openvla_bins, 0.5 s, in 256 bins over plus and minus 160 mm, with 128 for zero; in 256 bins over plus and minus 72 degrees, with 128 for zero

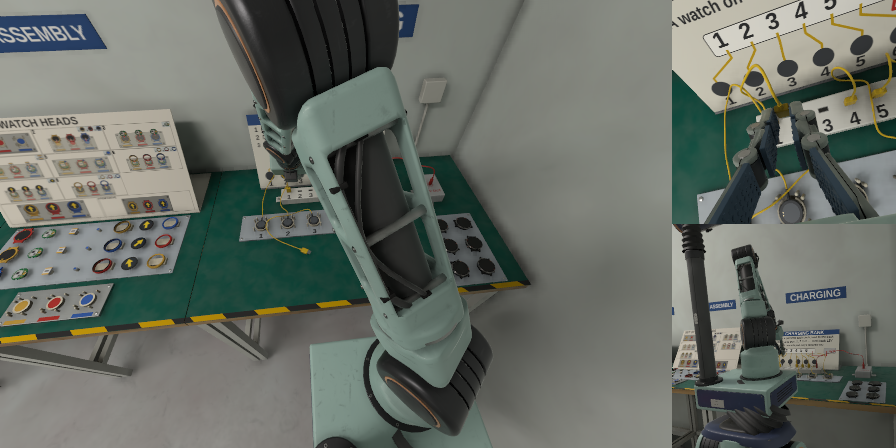R -131 -157 777, -10 3 99, 99 -5 10, 14. Base. Camera 651, 0 -61 -79

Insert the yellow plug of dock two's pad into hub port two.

130 145 158 134 129 125 0 128 128 128
